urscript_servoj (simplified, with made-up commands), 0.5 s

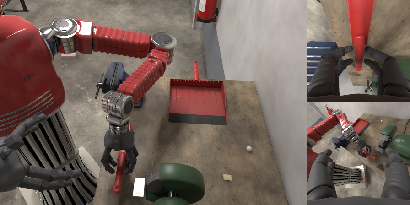R joints 86 28 -43 89 116 -90 80, 485 -20 374, -16 79 -60, 95 -4 -31, 126, tips 18 -74 147, 18 74 147, -18 74 147, -18 -74 147. L joints 79 52 -79 124 -107 75 117, 467 140 68, 26 -27 -93, 71 70 0, 29, tips 18 22 147, 18 -23 147, -18 -23 147, -18 23 147. Torso joints 448. Camera 842 -54 858, -49 45 -75, 66 75 1
right: servoj([1.4969, 0.4832, -0.7585, 1.5548, 2.0229, -1.5654, 1.4045])
right: rq_move(0)
right: set_thumb([0.018, -0.074, 0.147])
right: set_index([0.018, 0.074, 0.147])
right: set_middle([-0.018, 0.074, 0.147])
right: set_ring([-0.018, -0.074, 0.147])
left: servoj([1.3835, 0.9036, -1.3803, 2.1658, -1.8596, 1.3102, 2.0356])
left: rq_move(197)
left: set_thumb([0.018, 0.022, 0.147])
left: set_index([0.018, -0.023, 0.147])
left: set_middle([-0.018, -0.023, 0.147])
left: set_ring([-0.018, 0.023, 0.147])
set_torso([0.448])

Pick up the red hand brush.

left: rq_move(246)
left: set_thumb([0.018, 0.018, 0.146])
left: set_index([0.018, -0.016, 0.147])
left: set_middle([-0.018, -0.017, 0.147])
left: set_ring([-0.018, 0.012, 0.147])
